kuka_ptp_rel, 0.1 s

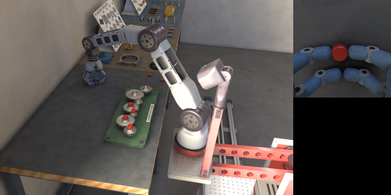R joints 20 32 80 0 68 -58, 902 -212 -2, 0 1 -100, 79 62 0, 21, tips 18 -21 131, 18 16 131, -18 9 131, -18 -9 131. Torso joints 185. Base. Camera 403 1109 826, 12 -82 -55, -99 -17 3

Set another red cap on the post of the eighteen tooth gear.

GRIP(20.2)
SET_thumb({thumb_x 0.0, thumb_y 1.4, thumb_z -0.5})
